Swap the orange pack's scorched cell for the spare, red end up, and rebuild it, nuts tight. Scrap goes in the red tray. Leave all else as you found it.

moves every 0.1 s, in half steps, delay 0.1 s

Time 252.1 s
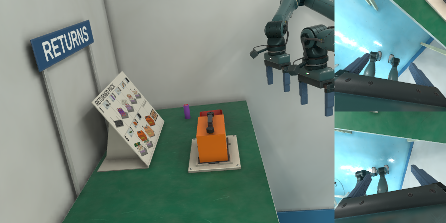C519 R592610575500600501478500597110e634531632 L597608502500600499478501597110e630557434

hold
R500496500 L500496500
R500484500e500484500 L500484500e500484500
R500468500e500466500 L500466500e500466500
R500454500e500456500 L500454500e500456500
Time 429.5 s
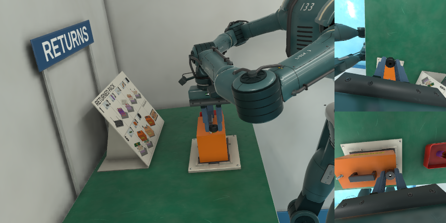C519 R523621554501600500511500599024e564560615 L518604483500600500402500520024e534557409

R500500500498620501500
R500500500498620501500
R500500500501620502500
R500500500501620502500
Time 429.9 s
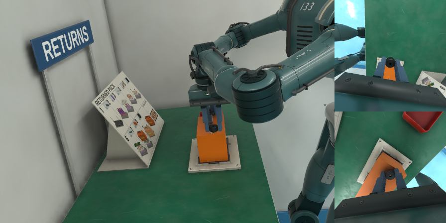C519 R523621554501600500585500553024e564562615 L518604483500600500402500520024e534557409

R500500500499620503500
R500500500499618503500
R499500498499618503500
R499500498499620503500
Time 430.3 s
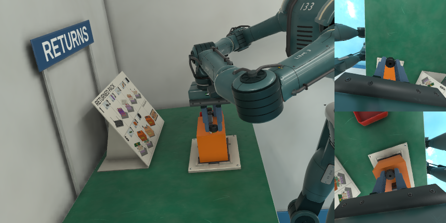C519 R523621554501600500595499467024e565565614 L518604483500600500402500520024e534557409

R499500498501620502500e501510497
R499500498501620502500
R499500498501618502500
R499500498501618502500
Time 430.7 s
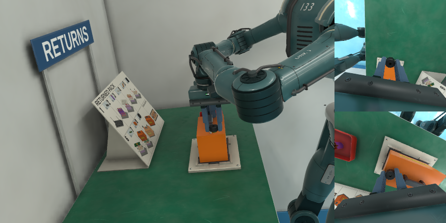C519 R523621554501600500533500406024e566568614 L518604483500600500402500520024e534557409

R499500498501620502500
R499500498501620502500
R499500498501620502500
R499500498501620502500
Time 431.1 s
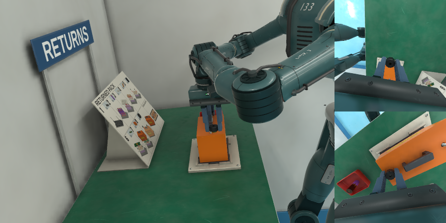C519 R523621554501600500447500415024e567573612 L518604483500600500402500520024e534557409

R499500498500620500500
R501500497500620500500
R501500497500610500500
R499500498498568501500
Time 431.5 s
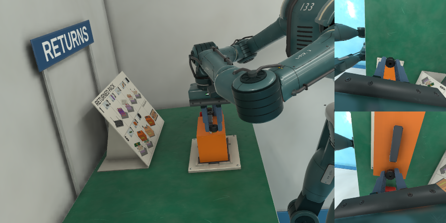C519 R523621554501600500401501488024e569577611 L518604483500600500402500520024e534557409

R499500498500526500500
hold
hold
R499500498500448500510
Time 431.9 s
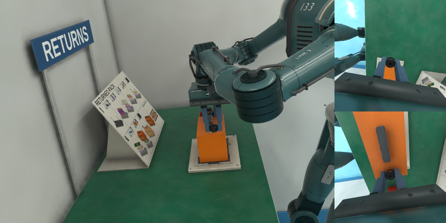C519 R523621554501600500400501509024e569579610 L518604483500600500402500520024e534557409

R499500498500398500509
R500500500500380500500
R501500502500382500500
R501500502500382500500
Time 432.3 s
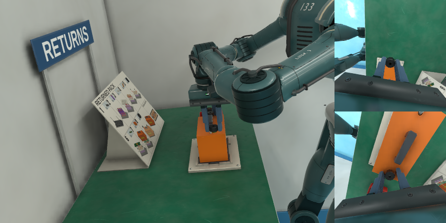C519 R523621554500600500418500442033e568576611 L518604483500600500402500520024e534557409

R500500500500380500500
R500500500500380500500
R500500500500382500500
R500500500500380500500
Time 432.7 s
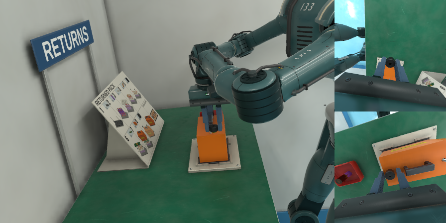C519 R523621554500600500494500400033e567572613 L518604483500600500402500520024e534557409

R500500500502380499500
R500500500502380499500
R500500500500382500500
R501498502500382500500
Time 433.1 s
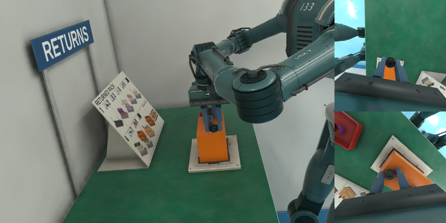C519 R523621554500600500574500433033e566568614 L518604483500600500402500520024e534557409

R500500500499380498500
R500500500499380498500
R500500500500382500500
R500500500500382500500
